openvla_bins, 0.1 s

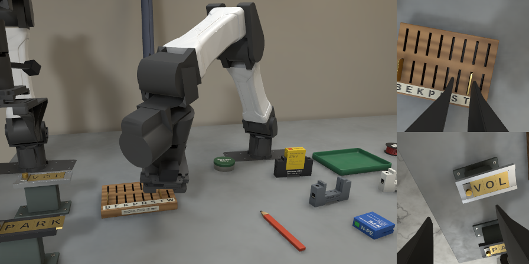R -327 8 566, 0 97 26, 99 -4 15, 75. L -85 85 634, -23 76 61, 96 6 28, 22. Camera 339, 2 -95 -31

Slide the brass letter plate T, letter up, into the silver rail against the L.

128 128 128 128 128 128 255 130 132 129 131 129 127 74
